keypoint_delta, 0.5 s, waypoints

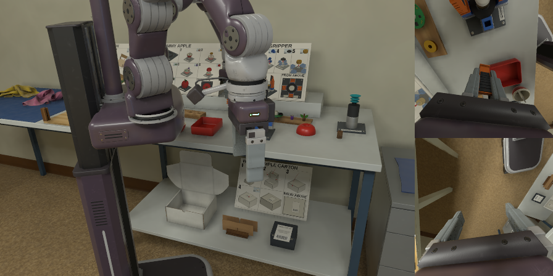R 60 277 532, 0 100 0, -14 0 99, 94. L 84 398 1421, -1 100 1, -76 -1 -65, 23. Base. Camera 557, -2 39 92, 100 5 0

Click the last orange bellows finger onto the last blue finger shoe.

R500500499501501501501501501 L573522429527500508478499489 B499500500
